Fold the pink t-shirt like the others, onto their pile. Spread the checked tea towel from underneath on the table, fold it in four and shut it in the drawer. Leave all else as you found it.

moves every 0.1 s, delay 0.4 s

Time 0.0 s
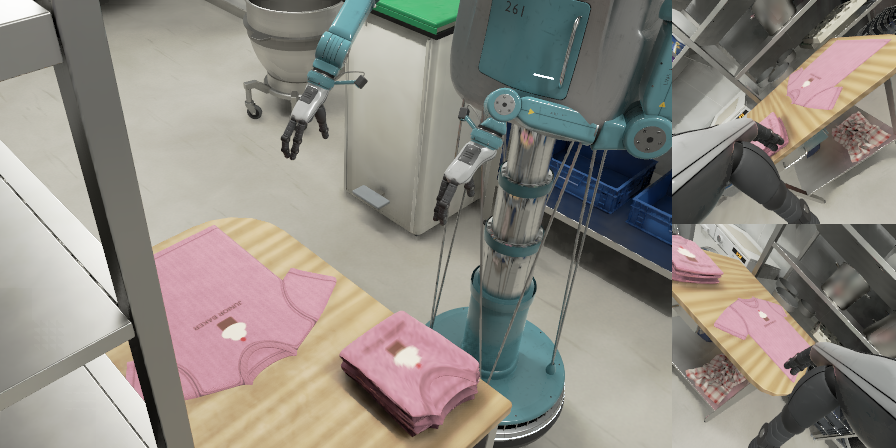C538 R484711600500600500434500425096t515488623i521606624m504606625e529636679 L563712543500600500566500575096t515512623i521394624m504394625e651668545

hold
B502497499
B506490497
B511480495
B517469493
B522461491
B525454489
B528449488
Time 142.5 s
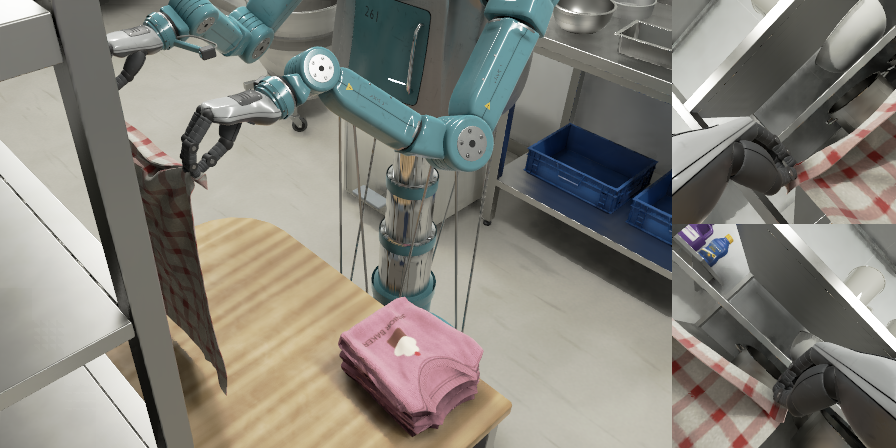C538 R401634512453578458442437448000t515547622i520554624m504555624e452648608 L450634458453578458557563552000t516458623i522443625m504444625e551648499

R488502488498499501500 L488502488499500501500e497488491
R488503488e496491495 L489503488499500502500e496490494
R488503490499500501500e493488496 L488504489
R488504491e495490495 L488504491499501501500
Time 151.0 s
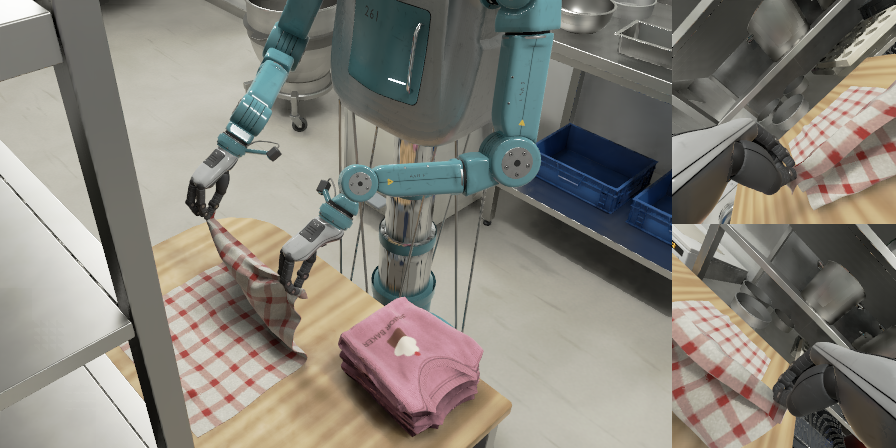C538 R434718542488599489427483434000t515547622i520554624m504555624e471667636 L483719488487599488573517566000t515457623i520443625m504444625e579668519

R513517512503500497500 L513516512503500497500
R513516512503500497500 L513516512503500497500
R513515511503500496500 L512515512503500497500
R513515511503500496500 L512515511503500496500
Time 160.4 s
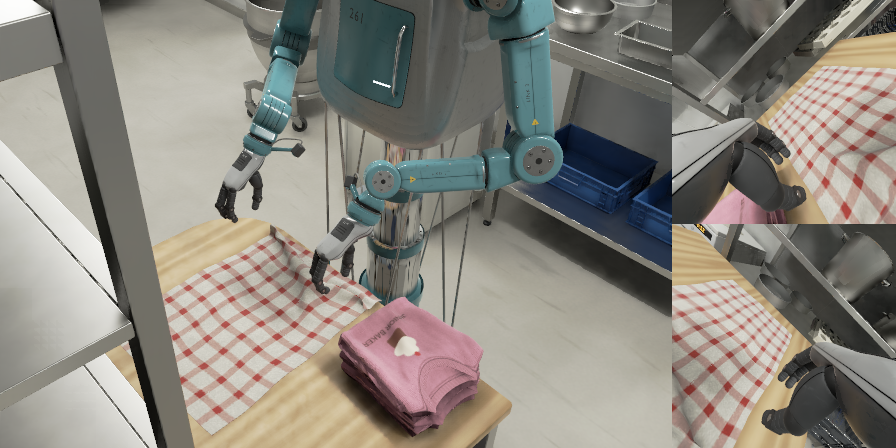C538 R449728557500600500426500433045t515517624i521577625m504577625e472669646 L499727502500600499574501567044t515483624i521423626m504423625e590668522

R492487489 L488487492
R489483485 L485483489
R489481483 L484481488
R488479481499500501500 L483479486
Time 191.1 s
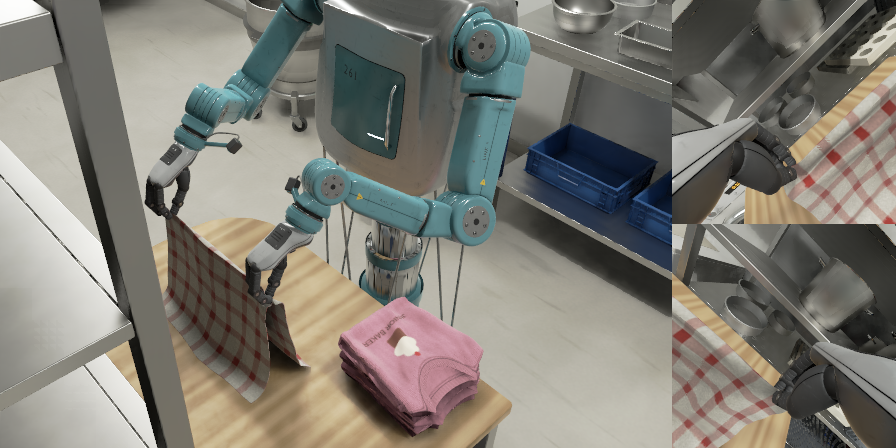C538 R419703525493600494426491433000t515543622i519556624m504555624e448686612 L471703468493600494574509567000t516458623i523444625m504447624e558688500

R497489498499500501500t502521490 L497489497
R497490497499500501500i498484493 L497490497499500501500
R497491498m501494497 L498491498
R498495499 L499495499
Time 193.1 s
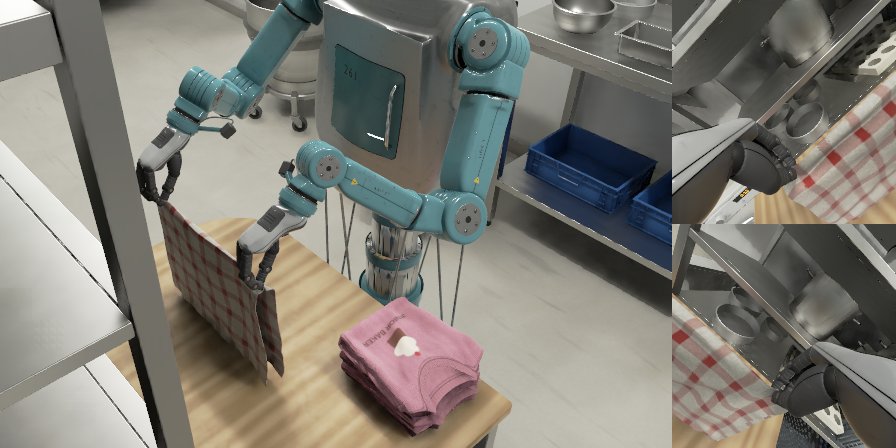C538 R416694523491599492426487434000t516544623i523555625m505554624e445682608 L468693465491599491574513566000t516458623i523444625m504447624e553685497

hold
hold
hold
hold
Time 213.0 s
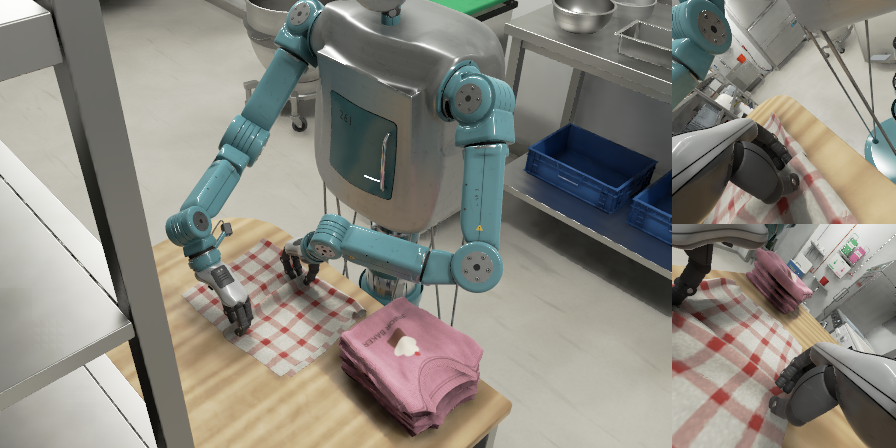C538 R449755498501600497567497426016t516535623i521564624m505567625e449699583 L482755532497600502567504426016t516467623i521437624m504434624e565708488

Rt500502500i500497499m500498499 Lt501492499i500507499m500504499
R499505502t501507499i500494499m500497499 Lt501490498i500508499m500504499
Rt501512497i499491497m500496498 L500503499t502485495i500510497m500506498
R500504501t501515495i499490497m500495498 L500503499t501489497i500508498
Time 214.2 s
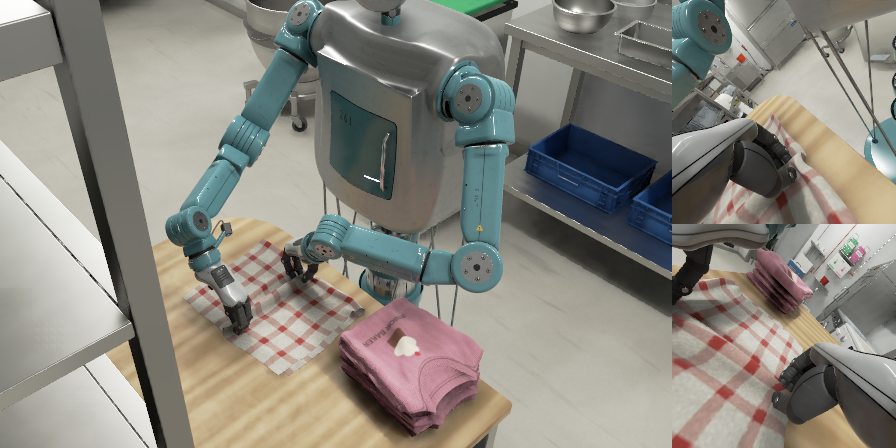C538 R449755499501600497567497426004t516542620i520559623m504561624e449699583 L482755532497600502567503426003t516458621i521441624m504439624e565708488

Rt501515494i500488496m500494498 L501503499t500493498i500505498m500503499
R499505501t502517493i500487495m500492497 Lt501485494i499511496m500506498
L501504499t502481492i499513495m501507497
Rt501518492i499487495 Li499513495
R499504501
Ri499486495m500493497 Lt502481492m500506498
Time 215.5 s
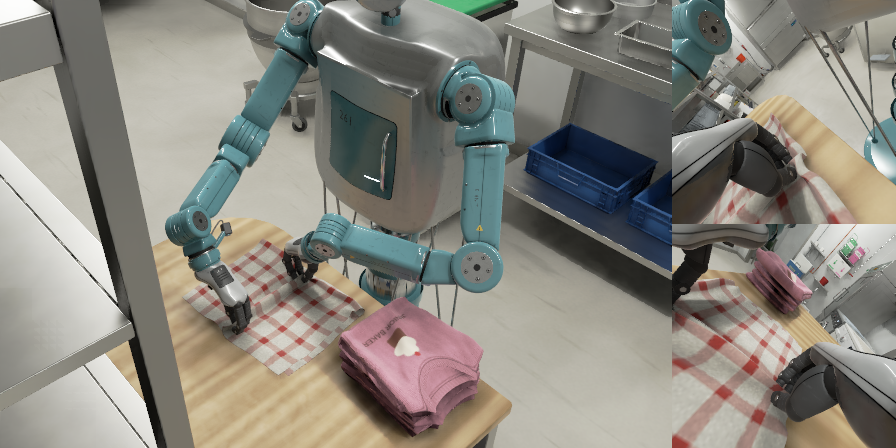C538 R449755499501600497567497426002t517542622i522558624m504559624e449699583 L482754532497600502567503426000t517458622i521442624m504442624e565708488

R500488500501500501500t501519491 L501488500
R500486500501500501500 L501486500
R500485500i500484494 L500485499500500499500
R499484500501500500500 L500484499
R499484500502500500500t502520491 L500484500499501499500
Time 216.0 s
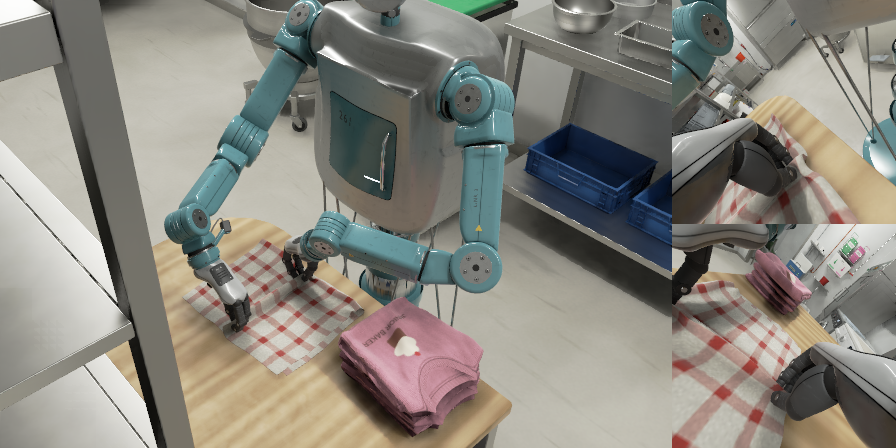C538 R449753499501600498567498426001t517542622i521558625m504558624e448699583 L482753532499600501567502426000t517458622i522443624m504444624e564707488

R500483500m500492497 L501483499
R501483499 L501482499
R501481499 L501482499500500499500
R501481499i498484493 L501482499
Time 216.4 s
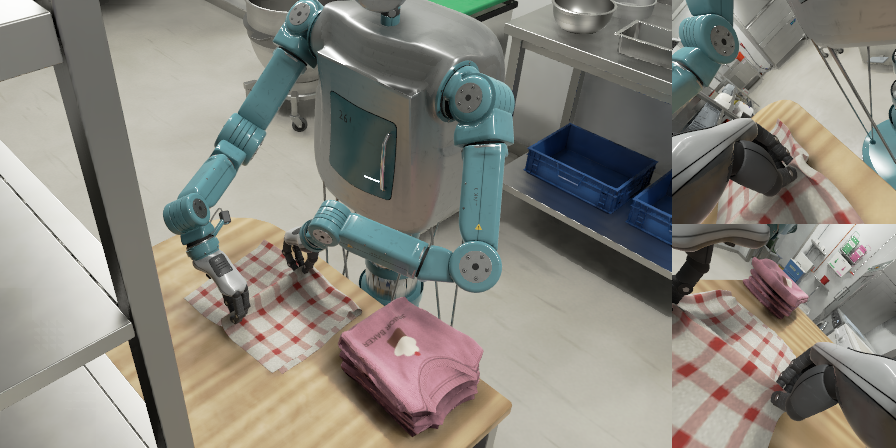C538 R449746499500600499567499426001t517542622i521558625m504558624e447698584 L483746531499600501567501426000t517458622i521443624m504444624e563705486

R500481499 L500481499
R501481499 L501481499
R501481499 L501481499499500499500
R501481499 L501481499
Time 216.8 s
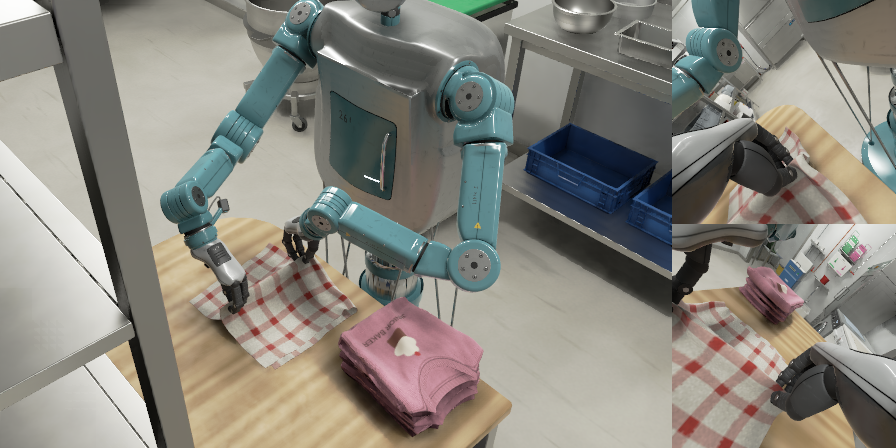C538 R449739499500600500567500426001t517542622i522558625m503558625e445696583 L483739531500600500567500426000t517458622i521443624m504444624e561703484

R501481498499500499500 L501481499
R502481498 L501481498
R503482498 L502481498
R502483497 L502483498499500499500
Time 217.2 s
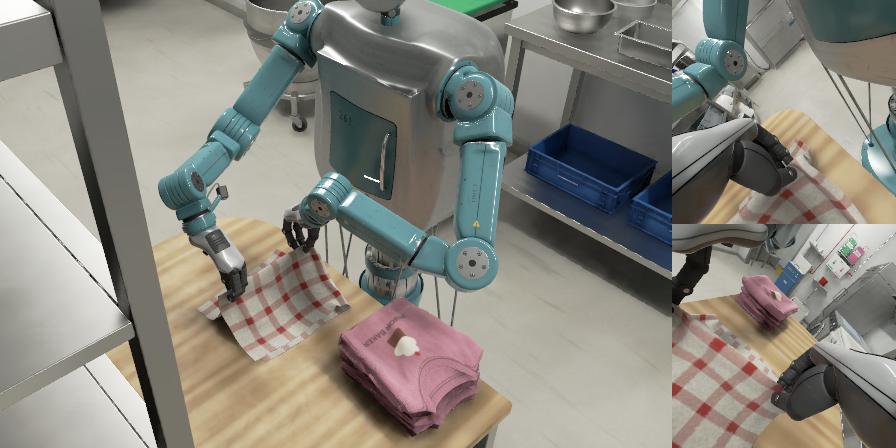C538 R449731498500600500567500426001t516542622i520558625m503557625e444694582 L484731531501600499567499426000t517458622i521443624m504444624e559701482

R502483497499500499500 L502484498
R503483497 L502484497499500499500
R503485497499500499500 L503484497
R503486496 L503486497499500499500
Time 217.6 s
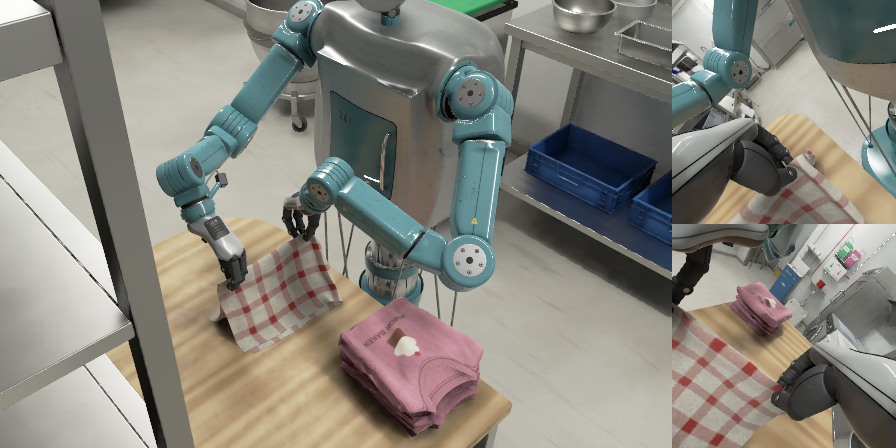C538 R450723498501600499567499426001t516542622i520558625m503557625e443692581 L484722530501600499567498426000t517458622i521443624m504444624e557698479

R503487496 L503487496499500499500
R503488496499500499500 L503488496
R503489497 L503489497
R503490497 L503491497499500499500
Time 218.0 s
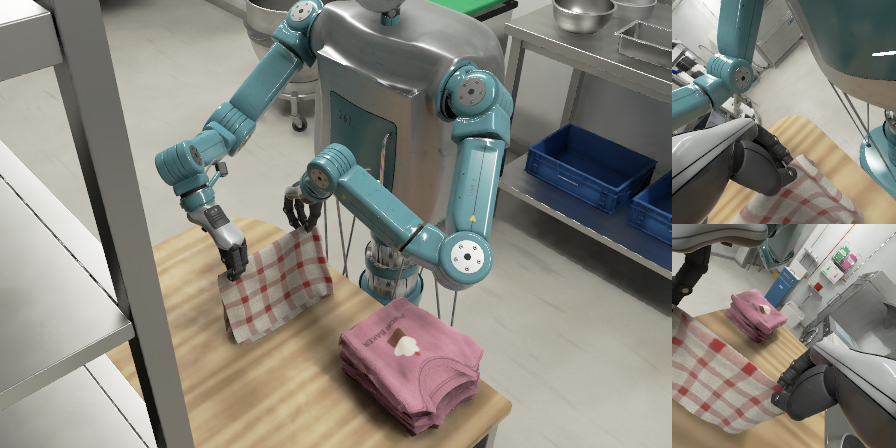C538 R451715496502600498567497426001t516542622i520558625m503558625e442689579 L485715529503600497567496426000t517458622i521443624m504444624e555694477

L502494498
hold
R500500500
hold
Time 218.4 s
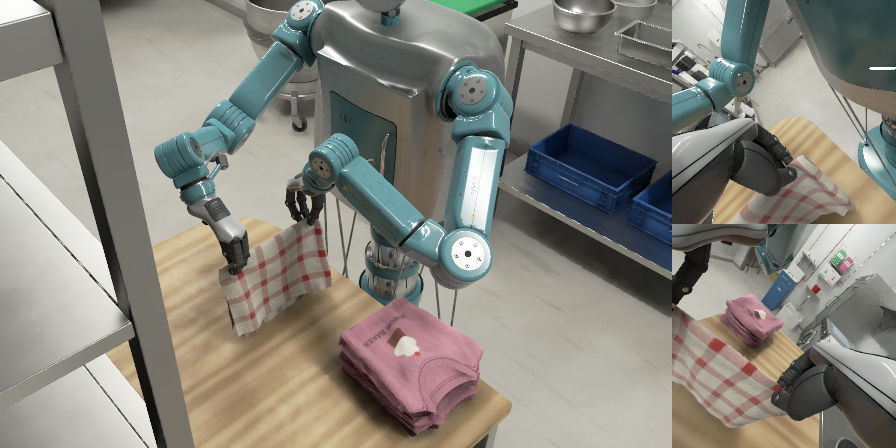C538 R453710495503600497567496426001t516542622i520558625m503558625e442687577 L486710527503600497567495426000t517458622i521443624m504444624e554692476

hold
hold
hold
hold
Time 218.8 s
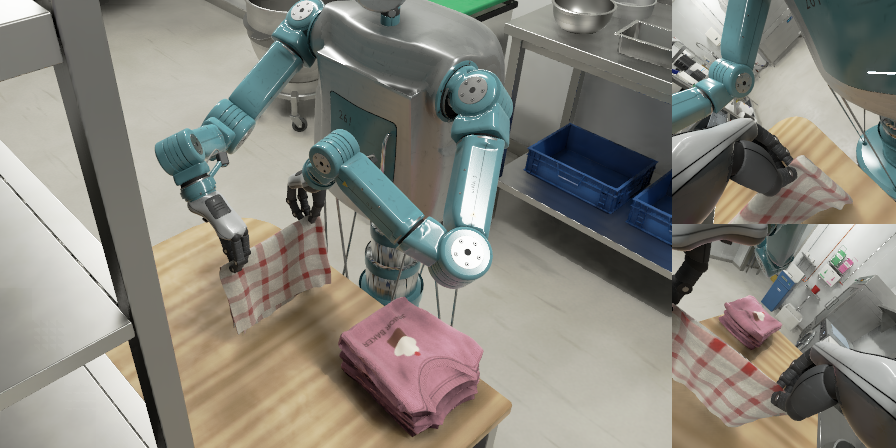C538 R453709494503600497567496426001t516542622i520558625m503558625e442686577 L487709527504600496567494426000t517458622i521443624m504444624e553691475

hold
hold
hold
hold
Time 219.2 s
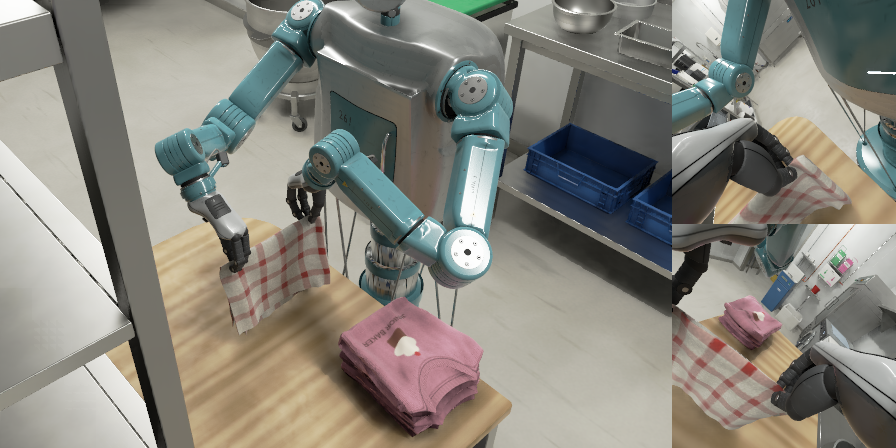C538 R453709494503600497567496426001t516542622i520558625m503558625e442686577 L487709527504600496567494426000t517458622i521443624m504444624e553691475

hold
hold
hold
hold
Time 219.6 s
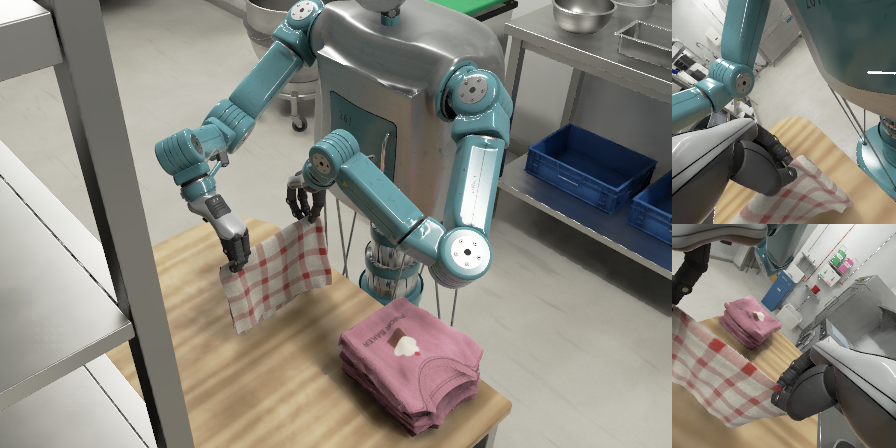C538 R453709494503600497567496426001t516542622i520558625m503558625e442686577 L487709527504600496567494426000t517458622i521443624m504444624e553691475

hold
hold
hold
hold
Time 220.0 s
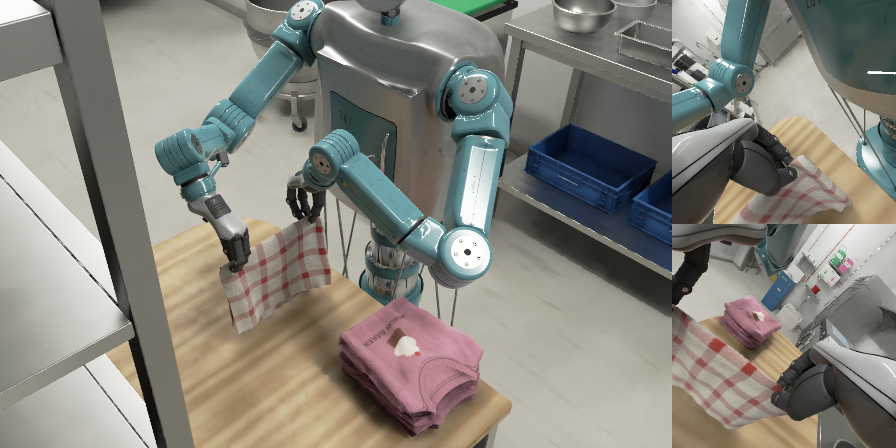C538 R453709494503600497567496426001t516542622i520558625m503558625e442686577 L487709527504600496567494426000t517458622i521443624m504444624e553691475

hold
R503502497 L503502497
R506505494e500497498 L506505494
R508506493499499500500e499497498 L507507492
R506506494e499497499 L506507493501500501500
R505506495e500498499 L505507495
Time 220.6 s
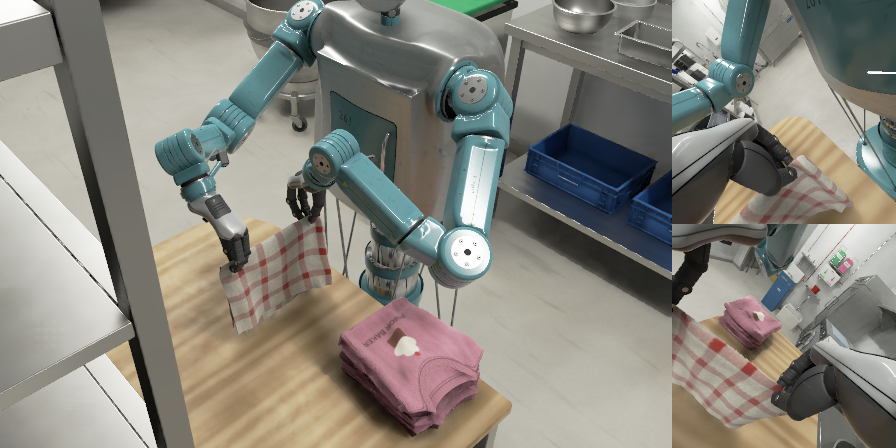C538 R453709494503600497567496426001t516542622i520558625m503558625e442686577 L487709527504600496567494426000t517458622i521443624m504444624e553691475

R503507496e499499501 L503507497
R501508499499500499500e497501503 L501509499
R498508502e496503507 L498509502
R495509506e495505508 L495509506
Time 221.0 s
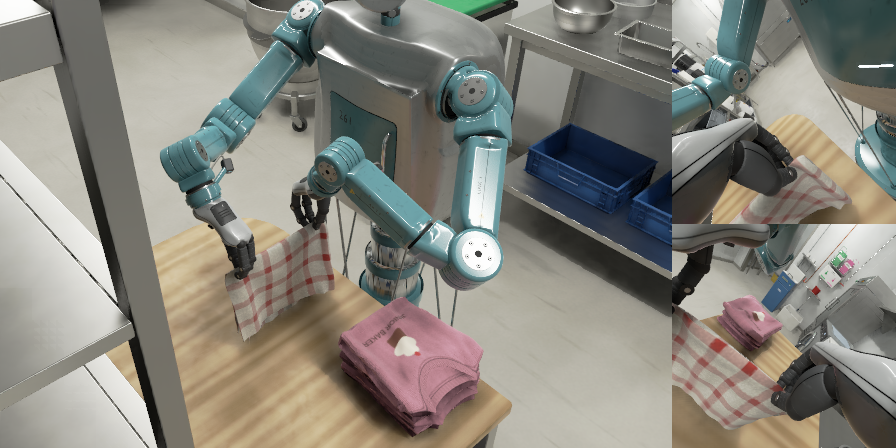C538 R456711491503600496568495426001t516542622i520558625m503558625e442685576 L489711524504600496567495426000t517458622i521443624m504444624e558691474

R493510508 L493509509499500499500
R491510510499500499500 L491510510
R490510511 L490510511
R490510511 L491510511
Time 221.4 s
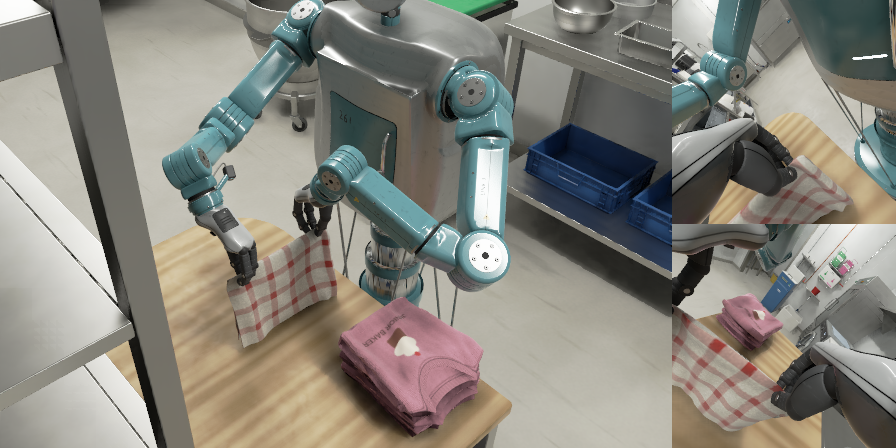C538 R456714491504600496567494426001t516542622i520558625m503558625e441685577 L490715523503600497567495426000t517458622i521443624m504444624e561693475

R490510510 L491509510499500500500
R491510509500500499500 L491510510
R491510510 L491510510
R491510510499500499500 L491510510499500499500
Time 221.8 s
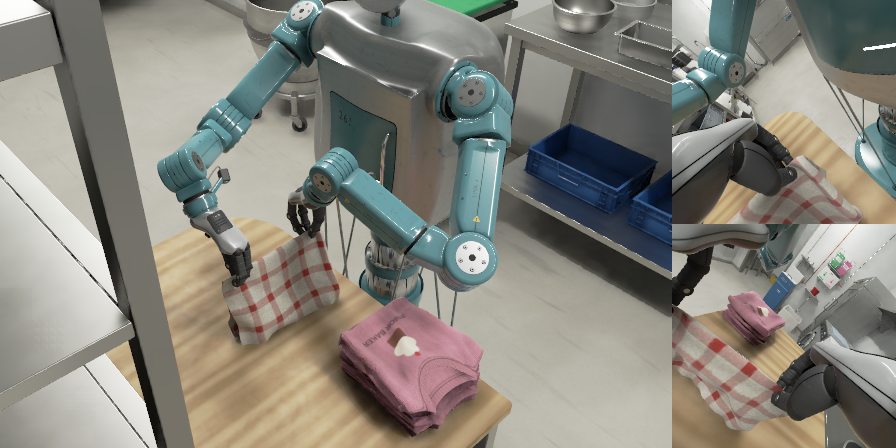C538 R453719495505600495567493426001t516542622i520558625m503558625e439688581 L486719527504600496567494426000t517458622i521443624m504444624e556695478

R491511510 L491510510
R490511510 L490510510m500506498
R490510511 L491510511
R490510511499500500500 L491510511499500500500
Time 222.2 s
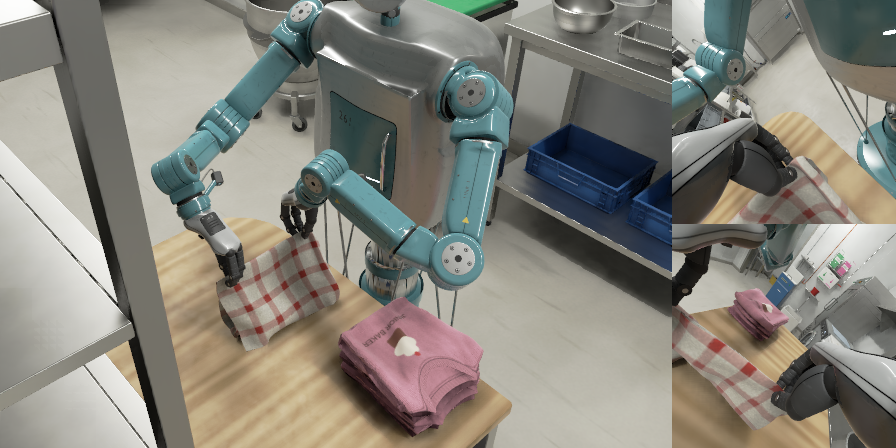C538 R449723499506600494567492426001t516542622i520558625m503558625e438691586 L482723532505600495567493426000t517458622i521443624m504444624e552698481

R491510510499500499500 L490510511t502479491i499515494
R490511511 L490510511499500499500
R490510511499500499500 L490510511m501507497
R490510511 L490510511t502479490i499516493
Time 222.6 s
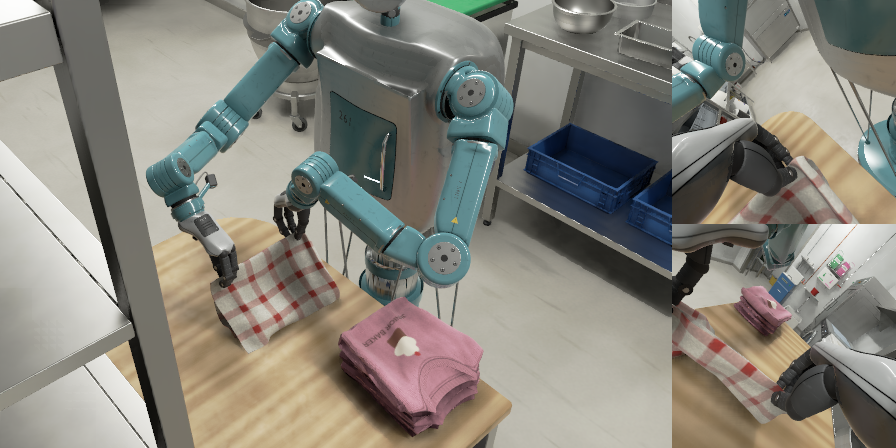C538 R445727504506600494567491426001t516542622i520558625m503558625e436694590 L479727536506600494567492426000t517458622i521443624m504444624e547700484

R490510511 L490510511
R490510510m501492496e502506508 L491510511499500500500
R490511510e502506508 L491510511t501478490
R491511511499500499500e500504509 L491510511500500499500
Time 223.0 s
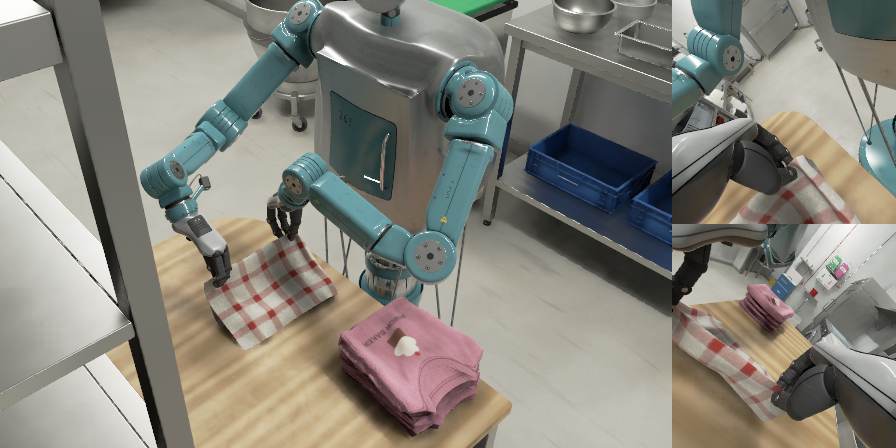C538 R441732508507599492567489427001t516542622i520558625m503558625e435696595 L474732541507599492567490426000t517458623i521443625m504444624e542702488

R490510511 L490510511500500499500
R490510510 L490510511
R490510510 L491510510499500500500
R491509510499500499500 L491509510
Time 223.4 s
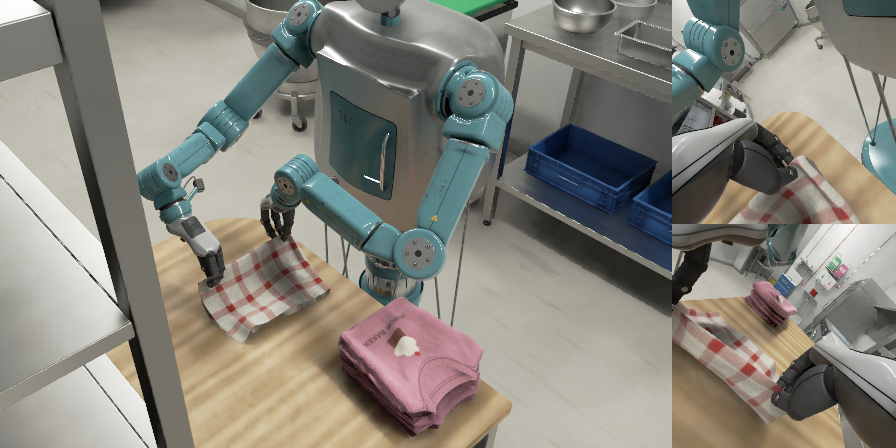C538 R436736513508599492567489427001t516542622i520558625m504558625e436699599 L470736545507599491567489426000t517458623i523443625m504444624e538704492

R491509510 L491508510
R491509510 L492508510500500500500
R492509509 L492509510
R492508508 L492509509
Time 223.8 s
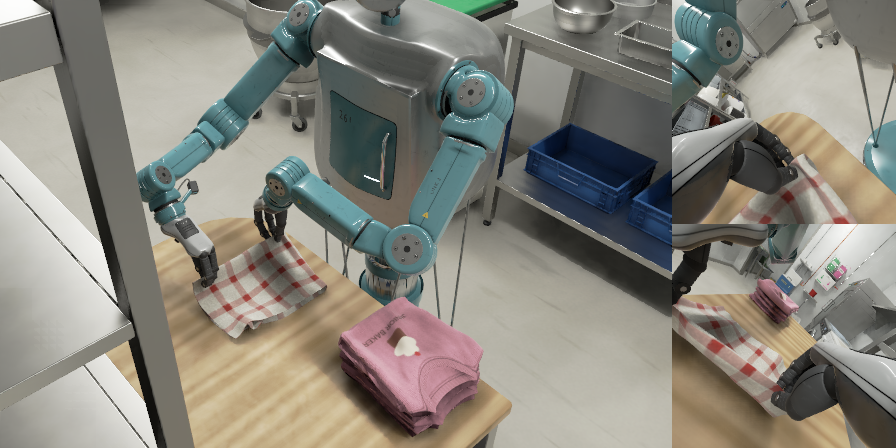C538 R432741517508599491567487427001t516542622i520558625m504558625e435700602 L466740550509599491566487426000t517458623i523443625m504444624e534704497

R492508508 L492508509499500500500
R492508509 L493507508
R492508509 L493507508500500500500
R493507508 L493507508
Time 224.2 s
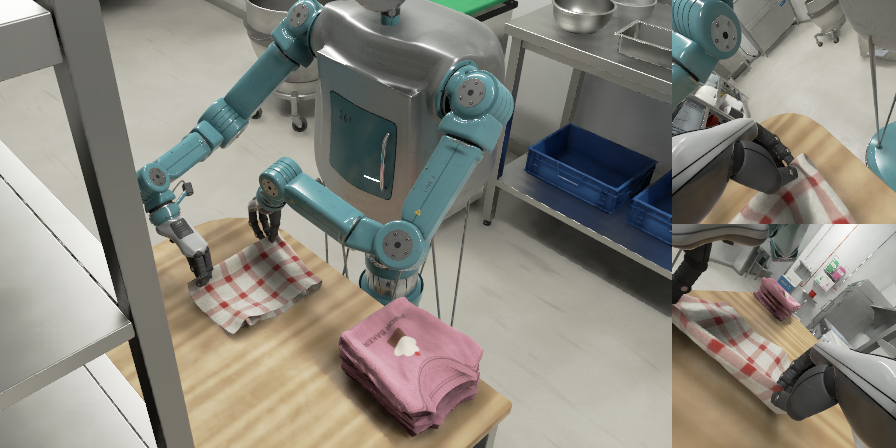C538 R429744521509599490567486427001t516542622i520558625m504558625e435701606 L462744554509599491566487426000t517458623i523443625m504444624e531705501

R494506507 L493506508
R494506506 L494506507
R494506506 L494506507
R494505506 L494505506
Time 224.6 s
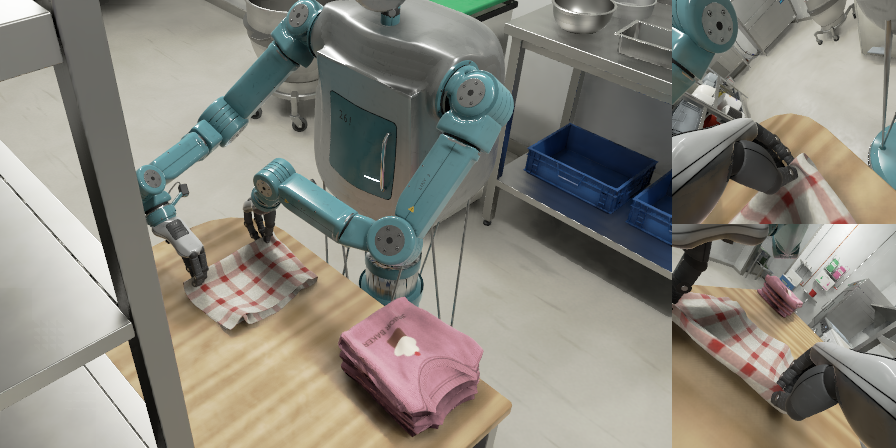C538 R425748525509599490567486427001t516542622i520558625m504558625e434701608 L459748557509599490566486427000t517458623i523443625m504444624e528706504

R495505506 L495504505
R497503503 L497503503
R499501501
hold
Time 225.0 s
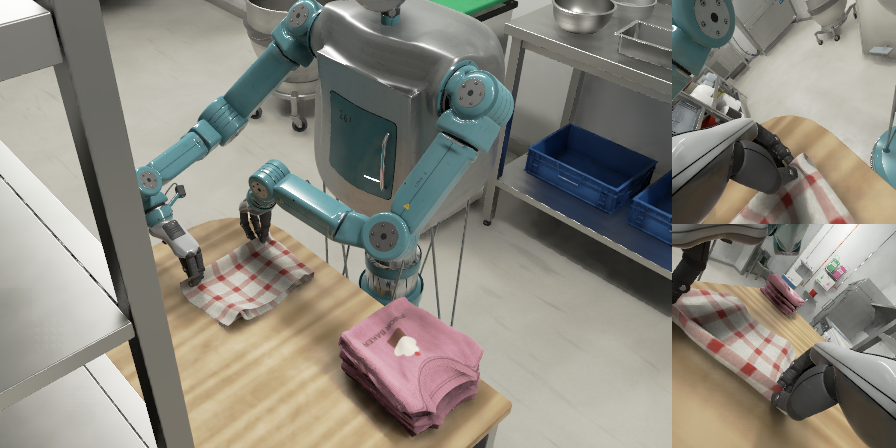C538 R423750528509599490567486427001t516542622i520558625m504558625e434701609 L456750561509599490566486426000t517458623i523443625m504444624e526706508

hold
R497499502 L498499502
R494498504 L496498504e493495500
R492497506 L493497505e490492499
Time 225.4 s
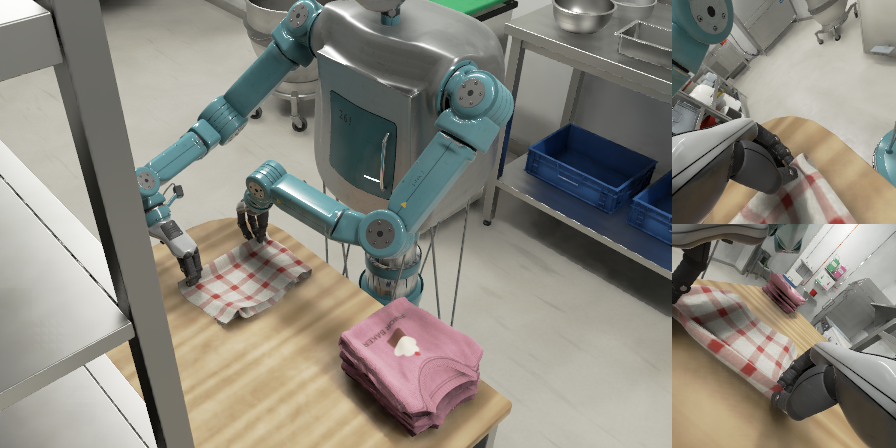C538 R421752529509599490567486427001t516542622i520558625m504558625e434701610 L455751562509599490566486426000t517458623i523443625m504444624e525706509

R491497506 L492498506e489492501
R491497507 L492498508e489492503
R490498509 L492498508e489492504
R490499510 L491498509e489492505
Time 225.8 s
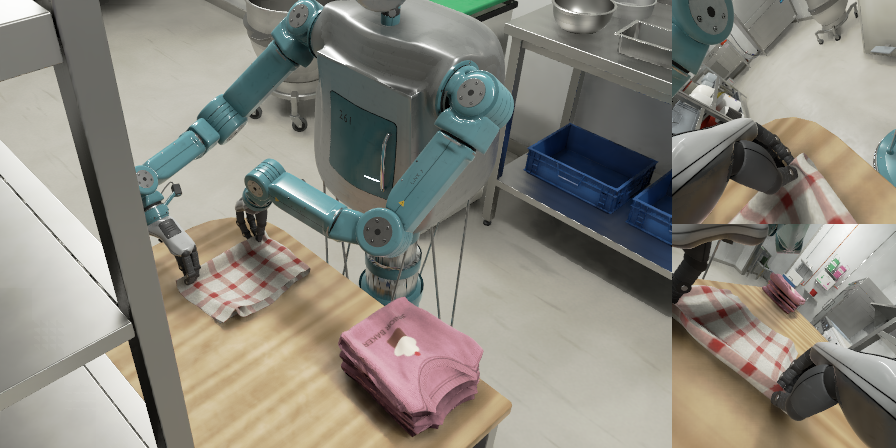C538 R420751530509599490567486427001t516542622i520558625m504558625e433701610 L454751563509599490566486426000t517458623i523443625m504444624e524705510

R490500510 L491500510e489492506
R491501510 L491501510e489492506
R491501509 L492501510e490493507
R492502509 L492502509e490493507
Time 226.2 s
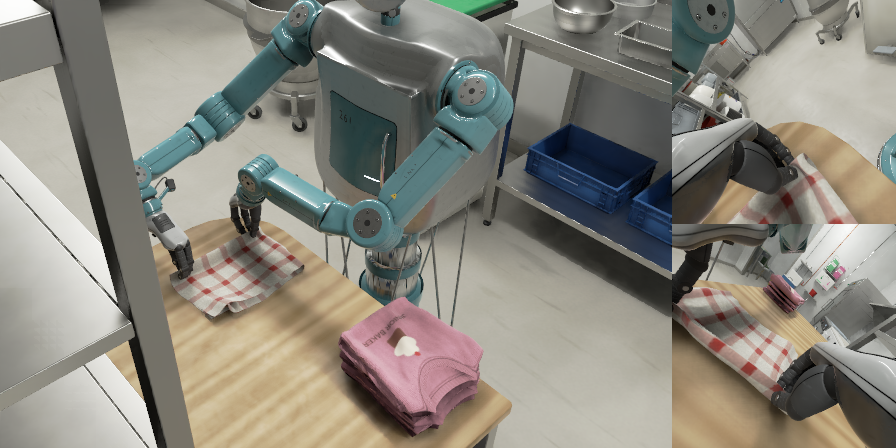C538 R416750534509599490567486427001t516542622i520558625m504558625e432700612 L450750566509599490566486426000t517458623i523443625m504444624e519701510

R492502508 L492502508e491493507
R493503508 L493502508e492494506
R494502506 L494502507e493494505
R497501504
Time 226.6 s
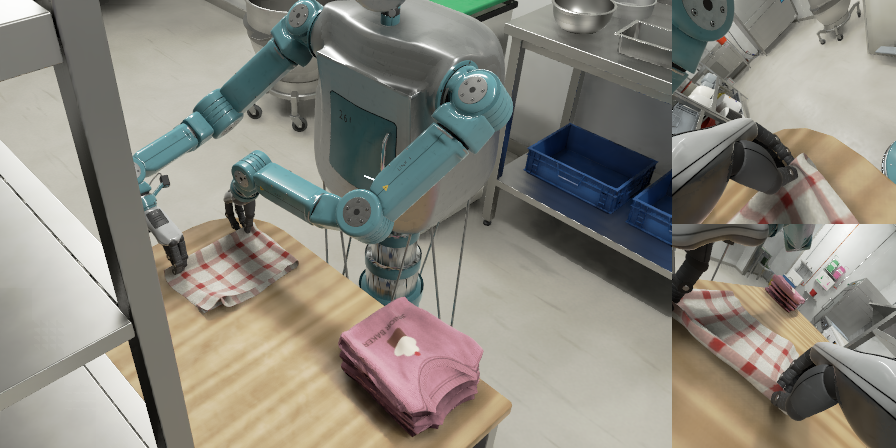C538 R412751538509599490567486427001t516542622i520558625m504558625e431699614 L446750570509599490566486426000t517458623i523443625m504444624e514698513

L499501501
hold
hold
hold
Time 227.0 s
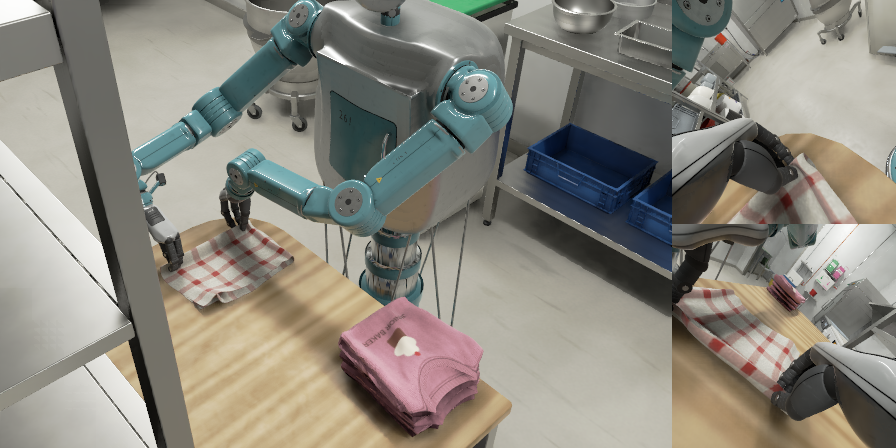C538 R409751541509599490567486427001t516542622i520558625m504558625e430699615 L444751573509599490566486426000t517458623i523443625m504444624e511695516

Rt502518492i501486494m501494497 Lt501481491i497514494m500506497
Rt500504498i501495498m500500499 Lt499495497i498504498m500499499
Rt499489501i501506500m500508500 Lt498511501i499493500m500491501
Rt498483502i500510500m500510500 Lt499517502i500489501m500488501
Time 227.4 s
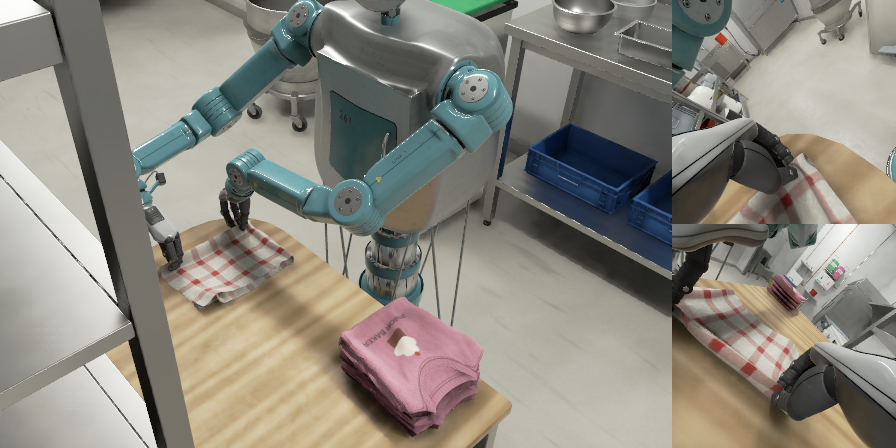C538 R409751541509599490567486427001t516542622i520558625m504558625e430699615 L443751574509599490566486426000t517458623i523443625m504444624e510695516

Rt498482502i500512501m500510501 Lt498519502i500488501m500489501
Rt499490502i500507501m500505501 Lt499511501i500493501m500495500
Lt500504500i500498500
Ri500499500
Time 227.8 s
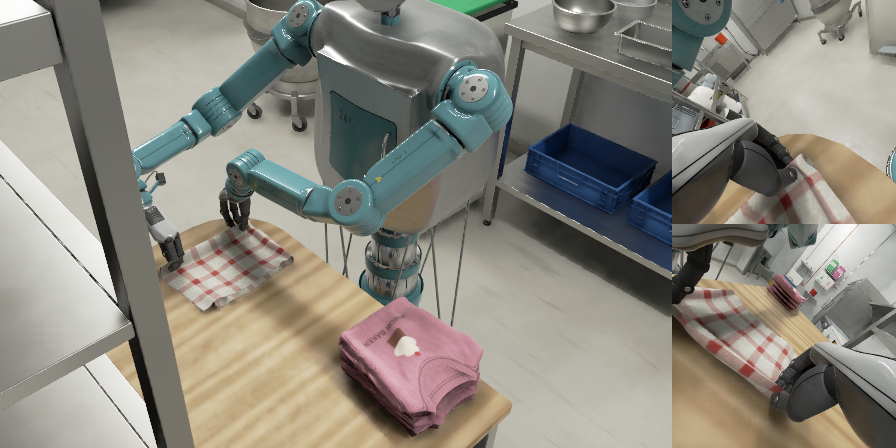C538 R409751541509599490567486427008t516538622i521560624m504561625e430699615 L444752574509599490566486426006t516461623i521441624m504439625e510695516

Rt501501500i500499500 Lt500499500i500501500
hold
hold
R500493500501500501500t500496500i500505500m500504500 L500492500501500501500t500503500i500497500m500497500e497494493
R500485500502501502500t500492500i500508500m500508500 L500484500502500502500e496488487
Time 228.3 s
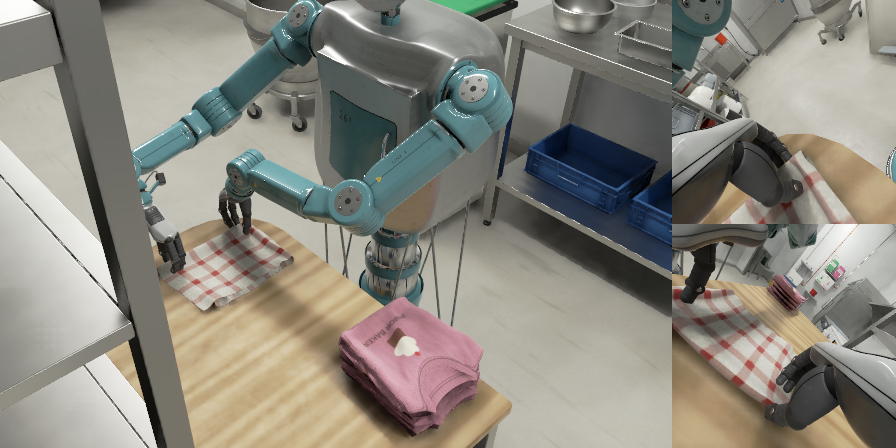C538 R409751541509599490567486427029t515525625i521568625m504569626e430699615 L444752573509599490566486426029t515475624i521431625m504431625e511695516

R500479501502501502500i500508500 L500479499502499503500i500497500e498490486
R501477502503502502500 L501478499503497503500e501494487
R503476504502504501500 L503477496504493504500e504494482
R506476505501505501500 L505477492504489505500e507492477
R508476508501506501500 L510479488504488505500e512496475
